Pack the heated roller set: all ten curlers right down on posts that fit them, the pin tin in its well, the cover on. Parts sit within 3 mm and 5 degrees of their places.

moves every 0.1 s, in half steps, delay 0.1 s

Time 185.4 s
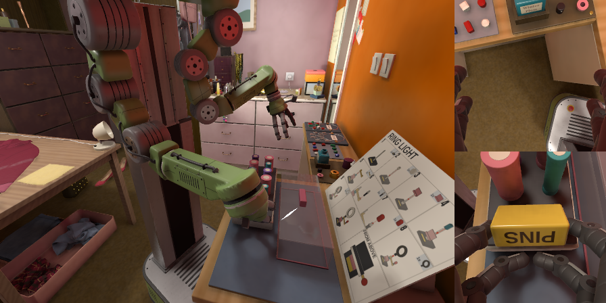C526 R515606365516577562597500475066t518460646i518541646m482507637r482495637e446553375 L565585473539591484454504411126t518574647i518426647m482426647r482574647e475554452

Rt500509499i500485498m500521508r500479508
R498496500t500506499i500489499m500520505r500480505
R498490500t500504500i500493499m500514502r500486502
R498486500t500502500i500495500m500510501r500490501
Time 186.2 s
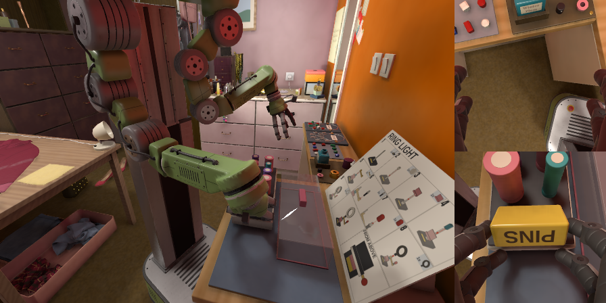C526 R515603365514581557597500475069t518457647i518543647m482537646r482464647e445552377 L565585473539591484454504411126t518574647i518426647m482426647r482574647e475554452

R499486504469498508500t500507500i500489499m500493500r500507499
R501486506467500508500t500512499i500482498m500485498r500514498
R500488506467500508500t500514498i500480497m500485497r500514498
R501486506467500506500t500515498r500510498
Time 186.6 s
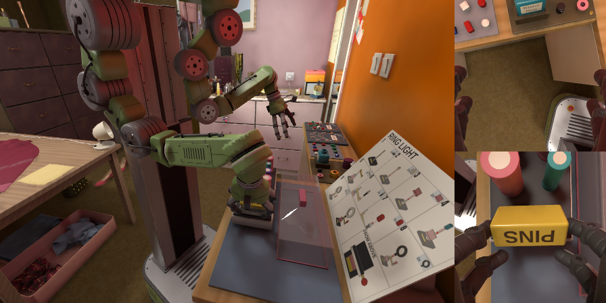C526 R515601365509592539597501476068t518458647i518542647m482532646r482469645e443551380 L565585473539591484454504411126t518574647i518426647m482426647r482574647e475554452

R500488508467500508500t501511499i500485498m500499500r500501500
R501490510469500508500t501509499i500488498m500506501r500495501
R502492510469500508500t500507500i500490499m500509502r500492502
R502490510467500508500t500506500i500492500m500508502r500492502
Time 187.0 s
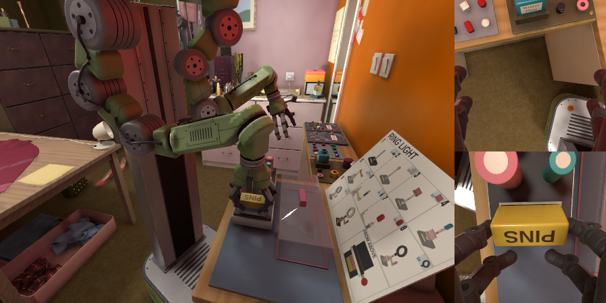C526 R515599366503599515597500476067t519458647i518542647m482525645r482476644e442551383 L565585473539591484454504411126t518574647i518426647m482426647r482574647e475554452

R502490510467498508500t500505500i500493500m500506501r500494501
R501492512469498508500m500504501r500496501
R501492510473500507500t500504499i500493499m500503500r500497500
R500494508476500504500t500504500i500494499m500503500r500497500
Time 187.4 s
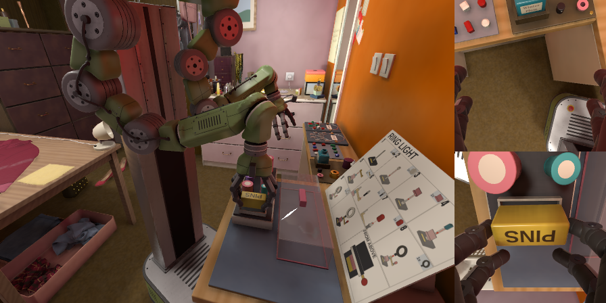C526 R516597368497599487597500476068t519458647i518543647m482534647r482468646e443550385 L565585473539591484454504411126t518574647i518426647m482426647r482574647e475554452

hold
R499500502496500501500t500504500
Ri500494500
Rt500505500i500492500m500498500r500502500
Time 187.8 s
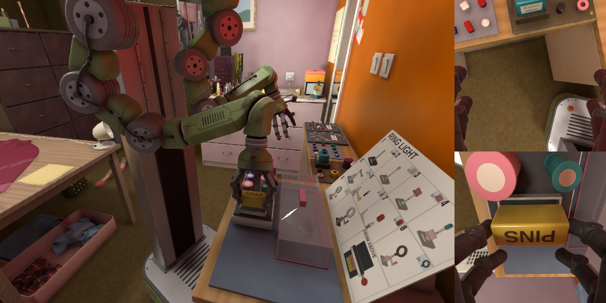C526 R516596369495598479597500476069t519458647i518543646m482536647r482465646e444550386 L565585473539591484454504411126t518574647i518426647m482426647r482574647e475554452

R498498499502500500500t500506500i500491500m500497500r500503500
R498500499506500500500t500506499
R498502499511500501500m500499500r500501500
R499504496517500504500t500505500i500493500m500501500r500499500
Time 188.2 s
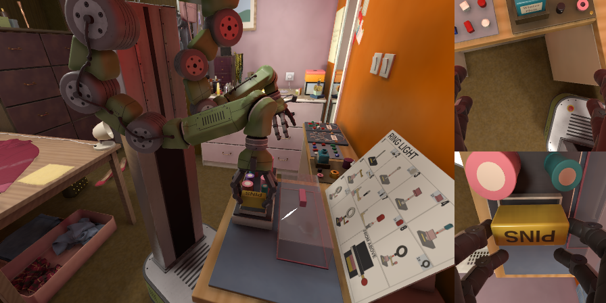C526 R516597368494598482597501476068t519458647i518542647m482534647r482467646e444550385 L565585473539591484454504411126t518574647i518426647m482426647r482574647e475554452

R499504494522500505500t500504500
R499504494519500503500i501494499m500502500r500498500
R499504496515500502500m500502500
R498506499r500498500
